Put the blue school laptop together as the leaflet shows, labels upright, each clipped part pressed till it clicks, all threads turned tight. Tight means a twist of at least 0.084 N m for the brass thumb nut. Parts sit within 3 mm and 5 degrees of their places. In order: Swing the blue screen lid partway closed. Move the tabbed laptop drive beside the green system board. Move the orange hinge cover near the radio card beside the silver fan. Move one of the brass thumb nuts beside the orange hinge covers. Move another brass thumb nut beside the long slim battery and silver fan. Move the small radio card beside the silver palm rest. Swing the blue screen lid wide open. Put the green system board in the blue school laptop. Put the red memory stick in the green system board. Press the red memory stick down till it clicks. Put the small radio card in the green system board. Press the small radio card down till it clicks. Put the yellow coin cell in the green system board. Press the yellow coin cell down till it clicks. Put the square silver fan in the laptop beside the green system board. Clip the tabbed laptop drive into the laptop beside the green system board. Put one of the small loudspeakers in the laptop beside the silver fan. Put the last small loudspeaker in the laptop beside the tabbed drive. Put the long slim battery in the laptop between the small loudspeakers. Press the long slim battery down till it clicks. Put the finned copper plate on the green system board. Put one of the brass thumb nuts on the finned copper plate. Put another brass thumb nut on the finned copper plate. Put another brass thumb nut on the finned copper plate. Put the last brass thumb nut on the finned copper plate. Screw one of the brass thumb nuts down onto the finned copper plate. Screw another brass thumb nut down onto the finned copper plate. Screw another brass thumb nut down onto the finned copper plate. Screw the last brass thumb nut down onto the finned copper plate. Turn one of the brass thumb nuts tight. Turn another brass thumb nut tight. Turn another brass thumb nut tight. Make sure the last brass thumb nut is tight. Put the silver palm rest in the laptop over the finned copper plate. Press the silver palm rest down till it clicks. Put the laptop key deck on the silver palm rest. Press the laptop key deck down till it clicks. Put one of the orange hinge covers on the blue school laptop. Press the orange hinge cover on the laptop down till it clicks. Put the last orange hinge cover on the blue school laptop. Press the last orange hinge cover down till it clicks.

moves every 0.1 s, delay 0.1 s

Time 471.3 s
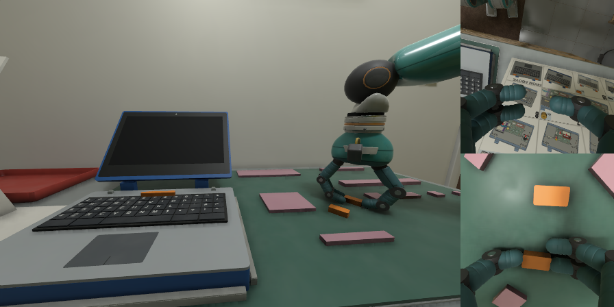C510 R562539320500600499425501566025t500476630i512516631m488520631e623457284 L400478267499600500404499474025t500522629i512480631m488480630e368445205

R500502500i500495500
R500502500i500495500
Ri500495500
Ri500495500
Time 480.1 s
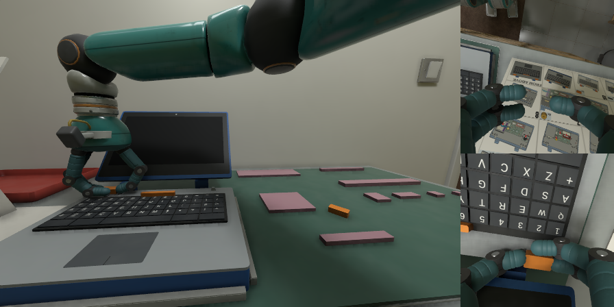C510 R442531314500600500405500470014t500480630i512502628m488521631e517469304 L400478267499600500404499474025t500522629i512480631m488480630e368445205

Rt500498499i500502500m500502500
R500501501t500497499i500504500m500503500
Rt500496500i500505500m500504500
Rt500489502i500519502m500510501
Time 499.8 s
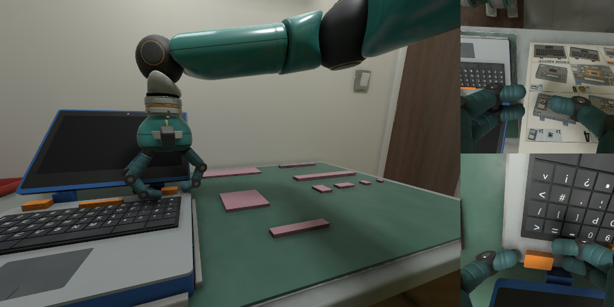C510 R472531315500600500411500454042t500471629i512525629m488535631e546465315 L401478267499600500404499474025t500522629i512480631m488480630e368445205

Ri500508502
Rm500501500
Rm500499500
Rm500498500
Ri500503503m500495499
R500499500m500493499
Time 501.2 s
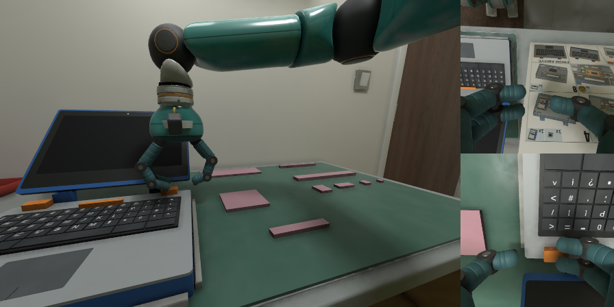C510 R477527315501600499406500467038t500472629i512527631m488527631e551462315 L400478267499600500404499474025t500522629i512480631m488480630e369445205

R500500500
hold
R501501500
R501504501501500499500
R501506501
R501507500
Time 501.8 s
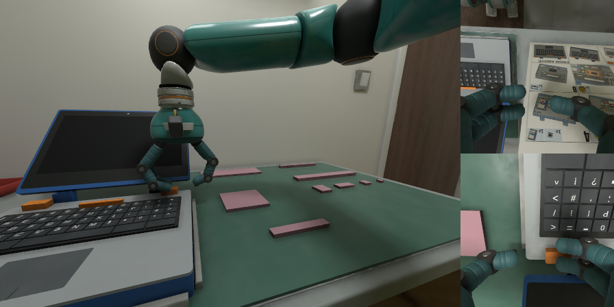C510 R477529316502600500406501467038t500472629i512527631m488527631e551463316 L400478267499600500404499474025t500522629i512480631m488480630e369445205

R500508500
R501510500
R502512500
R502513500m500502504
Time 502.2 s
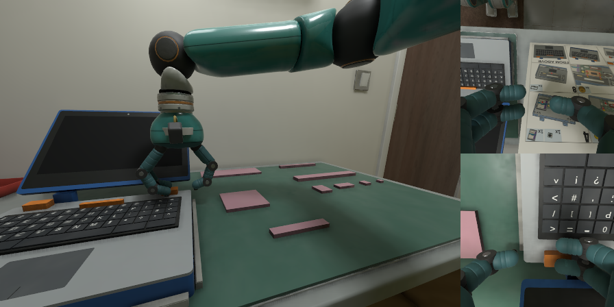C510 R477530316500600501406500467037t500472629i512527631m488525627e551464316 L401478267499600500404499474025t500522629i512480631m488480630e369445205

R503513501m500503505
Rm500504507
R504508501
R504503501m500505509
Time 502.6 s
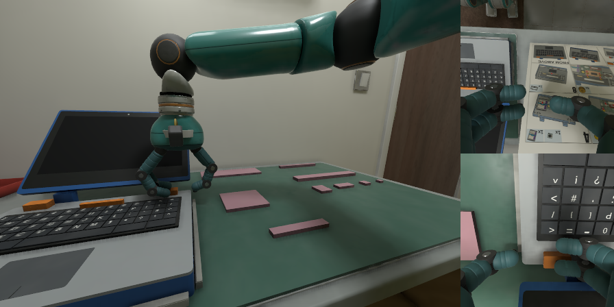C510 R477531316499600501406499466037t500472629i512527631m488525626e552464316 L401478267499600500404499474025t500522629i512480631m488480630e368445205

R503497501m500505509e498495500
R502493500m500505508e498491499
R501490500
R500487500
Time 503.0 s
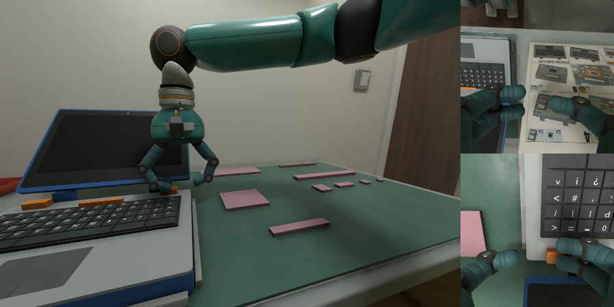C510 R478527316501600500406501467040t500472629i512527631m488530635e551461315 L401478267499600500404499474025t500522629i512480631m488480630e369445205

R500489500m500498497
R500492500m500497495
R500496500
R500498500m500499498
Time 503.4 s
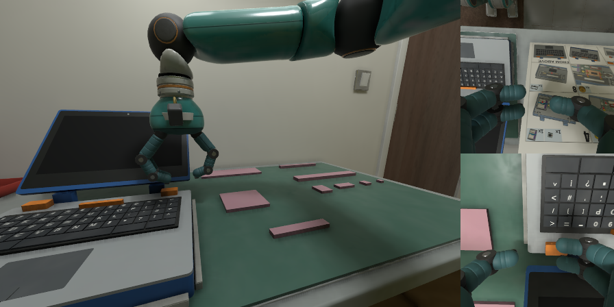C510 R478524316502600500406502467039t500472629i512527631m488528631e551460315 L401478267499600500404499474025t500522629i512480631m488480630e368445205

hold
hold
R503496495t500496500i500504500m500504500
R507491490t500492506i500513511m500513510
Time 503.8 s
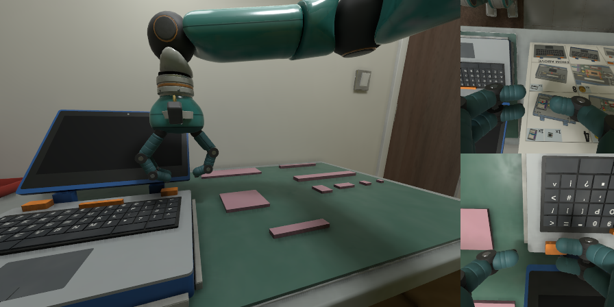C510 R478523315502600500406502467040t500471629i512528631m488528631e552459315 L401478267499600500404499474025t500522629i512480631m488480630e369445205

R512486483t500485514i500521516m500520516
R516482476t500478514i500518512m500518512
R520478472499500500500i500510505
R521476470i500506502m500506502e520483497
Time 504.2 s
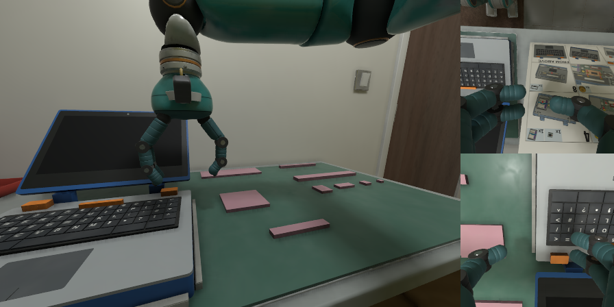C510 R485515305501600501406501467083t500449645i512549645m488549646e559455315 L401478267500600500404499474025t500522629i512480631m488480630e369445205

R520477471t500497501m500504501e517482496
R517480475t500499500e513485496
R513485482
R508491488499500500500
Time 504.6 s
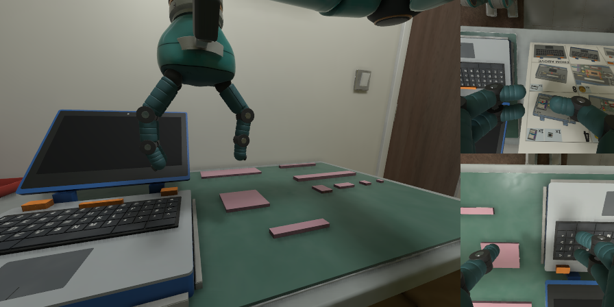C510 R493507295501600501406502467090t500446646i512553647m488553647e565448313 L400478267499600500404499474025t500522629i512480631m488480630e368445205

R504495494
hold
hold
hold
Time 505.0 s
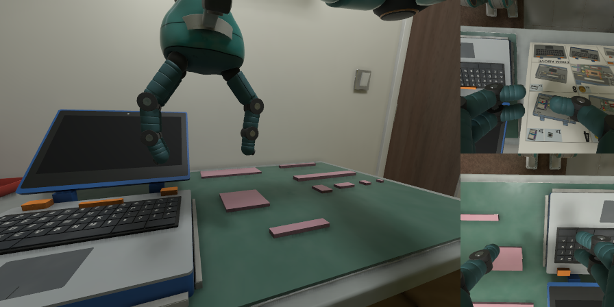C510 R494505293501600500406501467090t500446646i512553647m488553647e566447313 L400478267499600500404499474025t500522629i512480631m488480630e368445205

hold
hold
hold
hold
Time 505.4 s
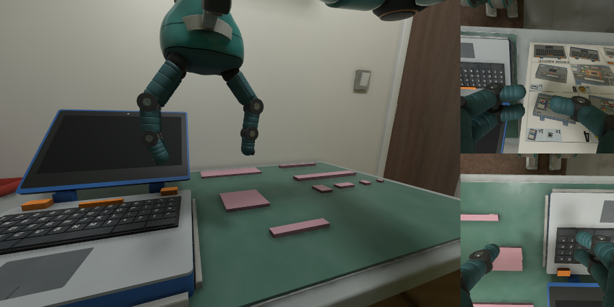C510 R494505293501600500406501467090t500446646i512553647m488553647e566447313 L401478267499600500404499474025t500522629i512480631m488480630e368445205

hold
hold
hold
hold
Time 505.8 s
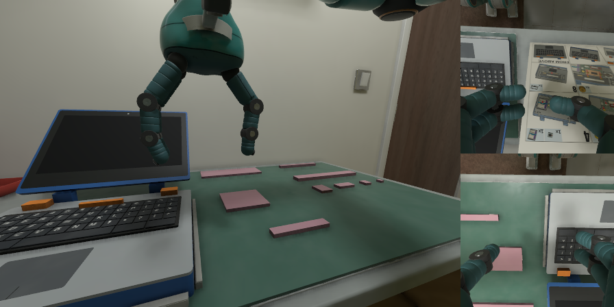C510 R494505293501600500406501467090t500446646i512553647m488553647e566447313 L401478267499600500404499474025t500522629i512480631m488480630e368445205

done
